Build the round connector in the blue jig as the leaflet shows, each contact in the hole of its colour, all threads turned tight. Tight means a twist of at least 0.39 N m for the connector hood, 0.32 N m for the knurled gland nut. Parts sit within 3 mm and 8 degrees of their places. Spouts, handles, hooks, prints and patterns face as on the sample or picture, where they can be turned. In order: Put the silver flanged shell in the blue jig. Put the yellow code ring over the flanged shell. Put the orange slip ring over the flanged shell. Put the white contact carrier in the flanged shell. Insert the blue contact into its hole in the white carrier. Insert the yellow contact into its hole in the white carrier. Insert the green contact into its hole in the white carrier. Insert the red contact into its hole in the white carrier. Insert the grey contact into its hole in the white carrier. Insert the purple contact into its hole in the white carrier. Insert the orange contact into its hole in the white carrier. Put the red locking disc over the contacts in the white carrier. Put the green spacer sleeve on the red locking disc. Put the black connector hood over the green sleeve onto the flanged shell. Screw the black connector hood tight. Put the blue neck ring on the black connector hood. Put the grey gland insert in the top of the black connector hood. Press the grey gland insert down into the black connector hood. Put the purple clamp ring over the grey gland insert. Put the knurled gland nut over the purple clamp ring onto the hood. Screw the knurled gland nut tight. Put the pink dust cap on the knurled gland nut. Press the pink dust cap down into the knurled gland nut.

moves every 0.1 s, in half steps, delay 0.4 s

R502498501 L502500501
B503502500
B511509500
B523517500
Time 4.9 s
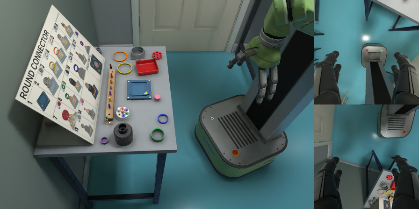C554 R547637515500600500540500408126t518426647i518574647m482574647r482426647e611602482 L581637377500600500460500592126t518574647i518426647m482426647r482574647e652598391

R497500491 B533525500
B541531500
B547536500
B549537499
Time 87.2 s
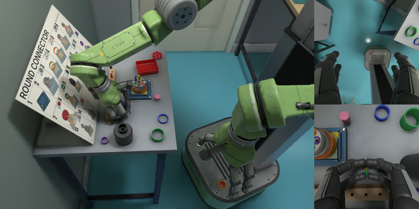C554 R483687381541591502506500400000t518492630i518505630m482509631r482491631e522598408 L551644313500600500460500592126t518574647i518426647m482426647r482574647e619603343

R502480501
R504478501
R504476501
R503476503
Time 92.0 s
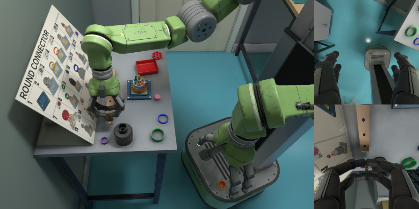C554 R471672365502596471600499506000t518492630i518505630m482509631r482491631e540614415 L551644313500600500460500592126t518574647i518426647m482426647r482574647e619603343

R501518503
hold
hold
hold
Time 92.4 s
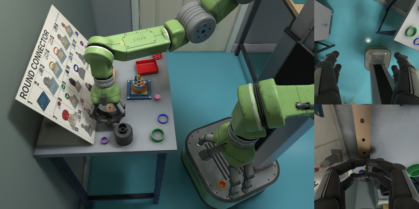C554 R471681365502596471600499506000t518492630i518505630m482509631r482491631e540615415 L551644313500600500460500592126t518574647i518426647m482426647r482574647e619603343

R503498505504500499500
R503498511510500501500t500502500i500497499
R501496511512500502500
R501496509510500501500
R500494506510500501500
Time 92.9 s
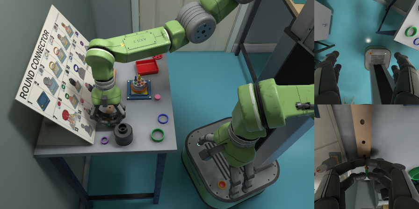C554 R471683365502596471600500506000t518492630i518505630m482509631r482491631e540615415 L551644313500600500460500592126t518574647i518426647m482426647r482574647e619603343

R502494507513500500500
R501492509513500500500
R501490511512500502500
R501490509512500502500
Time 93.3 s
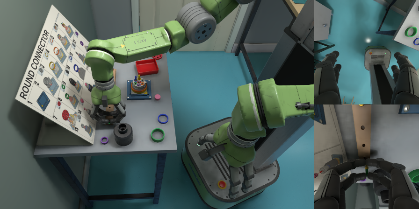C554 R471682368501597478600500506000t518493630i518505630m482509631r482491631e540615414 L551644313500600500460500592126t518574647i518426647m482426647r482574647e619603343

R501492509510500501500
R501492509511500499500
R501492511513500500500
R501494511512500502500
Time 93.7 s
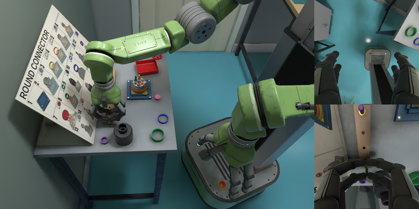C554 R471681370501599486600500506000t518493630i518505630m482509631r482491631e540614413 L551644313500600500460500592126t518574647i518426647m482426647r482574647e619603343

R501496511510500501500
R502496507506500500500
Rt500501499
R503492499
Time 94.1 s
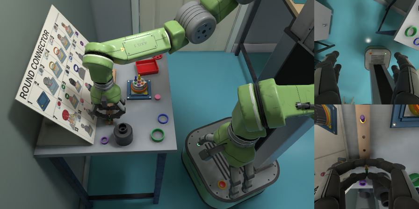C554 R471680372500600495600500506000t518493630i518505630m482509631r482491631e539612411 L551644313500600500460500592126t518574647i518426647m482426647r482574647e619603343

R503482497
R504478495
R502482494
R501488498t500501499
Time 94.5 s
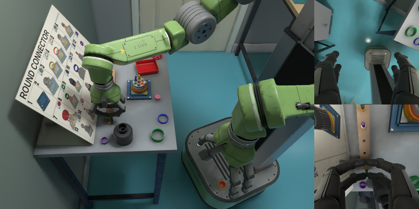C554 R471679373500600500600500506000t518493630i518505630m482509631r482491631e539612410 L551644313500600500460500592126t518574647i518426647m482426647r482574647e619603343

hold
hold
Ri500498499
R502498501
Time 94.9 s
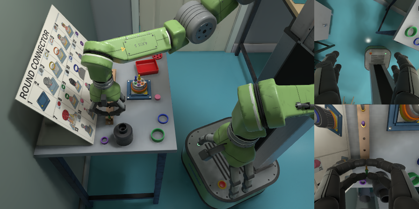C554 R471676372500600500600500506000t518492630i518505630m482509631r482491631e539611410 L551644313500600500460500592126t518574647i518426647m482426647r482574647e619603343

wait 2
R501498503
R503500511496500501500
R504502520492500499500
R504502527490500499500
R501502528490500499500
R502504526489500501500
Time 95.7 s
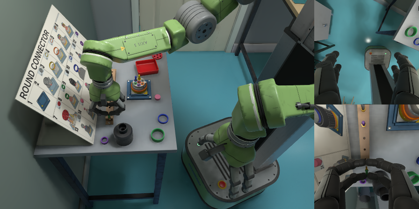C554 R471675372500600500600500506000t518492630i518505630m482509631r482491631e538611410 L551644313500600500460500592126t518574647i518426647m482426647r482574647e619603343

R503502522489500501500
R504500514
R502500507498500499500
hold
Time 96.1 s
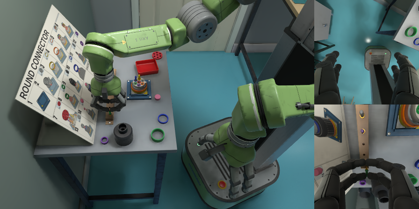C554 R471676377501600493600500506000t518492630i518505630m482509631r482491631e541614414 L551644313500600500460500592126t518574647i518426647m482426647r482574647e619603343

hold
hold
R495500496
R490502492
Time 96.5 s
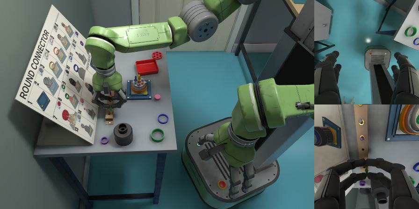C554 R471676380500599488600500506000t518492630i518505630m482509631r482491631e542616417 L551644313500600500460500592126t518574647i518426647m482426647r482574647e619603343

R493500496
R498500499
hold
hold
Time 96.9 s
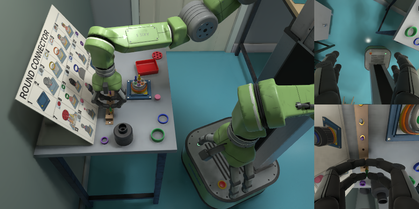C554 R471676379501599488600500506000t518492630i518505630m482509631r482491631e542615417 L551644313500600500460500592126t518574647i518426647m482426647r482574647e619603343

hold
hold
hold
R501498498
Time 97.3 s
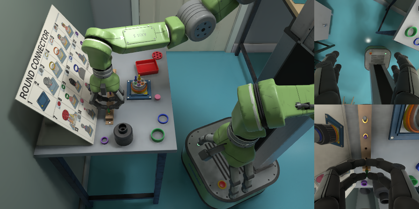C554 R470677379501599488600500506000t518492630i518505630m482509631r482491631e540614416 L551644313500600500460500592126t518574647i518426647m482426647r482574647e619603343

hold
R502498501
hold
hold
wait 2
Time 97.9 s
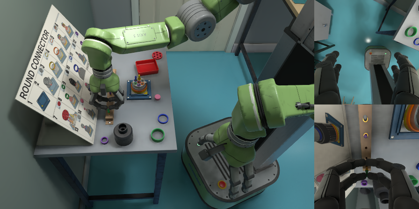C554 R469677378501599488600500506000t518492630i518505630m482509631r482491631e540614416 L551644313500600500460500592126t518574647i518426647m482426647r482574647e619603343

hold
R502500501
hold
R502500501
R502502501
hold
R502502501
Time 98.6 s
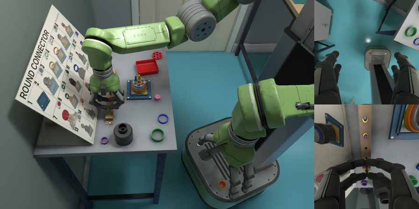C554 R470677378501599488600500506000t518492630i518505630m482509631r482491631e540614416 L551644313500600500460500592126t518574647i518426647m482426647r482574647e619603343

R502502501
R502504501
R502506501
R501508503
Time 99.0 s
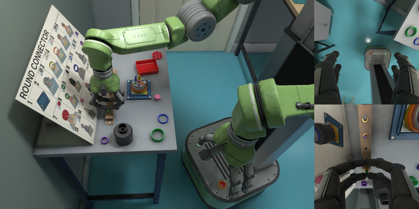C554 R470677378501599488600500506000t518492630i518505630m482509631r482491631e540614416 L551644313500600500460500592126t518574647i518426647m482426647r482574647e619603343

R501508503
R502506501
hold
hold
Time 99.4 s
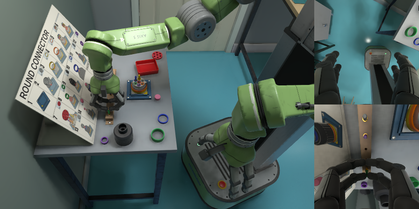C554 R470679378501599488600500506000t518492630i518505630m482509632r482491631e540614416 L551644313500600500460500592126t518574647i518426647m482426647r482574647e619603343

hold
Rt500500499i500499499m500496498r500504498
Rt500497500i500504500m500501498r500499499
Rt500493500i500510500m500505499r500494499
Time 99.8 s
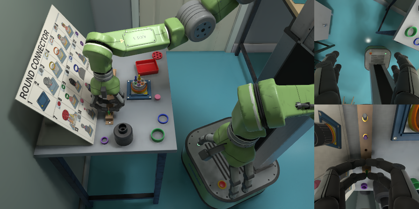C554 R469680378501599488600500506000t518492630i518505630m482509632r482491631e540615416 L551644313500600500460500592126t518574647i518426647m482426647r482574647e619603343

Rt500492501i500511500m500507499r500493499
Rr500493501
Rt500498501r500496501
hold
hold
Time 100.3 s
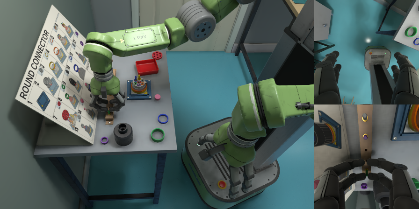C554 R469680378501599488600500506007t518487630i518510630m482511630r482489630e540615416 L551644313500600500460500592126t518574647i518426647m482426647r482574647e619603343

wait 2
R502486501508500501500
R503472499516500501500
R503462499516500501500
R503460499513500500500
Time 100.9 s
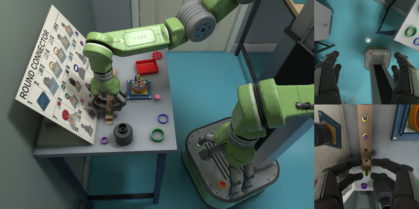C554 R469680378501599488600500506017t518484631i518516630m482516630r482484631e540615416 L551644313500600500460500592126t518574647i518426647m482426647r482574647e619603343

R502464501
R502472501
R502486501
R502494501502500501500
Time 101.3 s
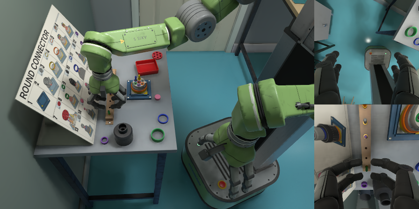C554 R470674378500600498600500506017t518484631i518516630m482516630r482484631e539613414 L551644313500600500460500592126t518574647i518426647m482426647r482574647e619603343

R502498501
hold
R502500501500506500500t500501500i500499501m500499501r500501500
R509512499500540500500m500499501
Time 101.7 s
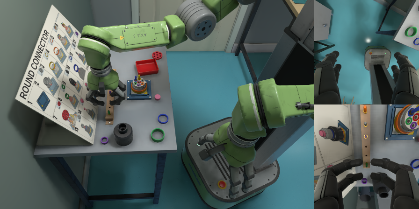C554 R470670378500600500600500506017t518484631i518516630m482516630r482484631e539611413 L551644313500600500460500592126t518574647i518426647m482426647r482574647e619603343

R514524496500576500500m500499500
R516536495500594500500i500499500
R513540494499592502500
R508536496499558502500
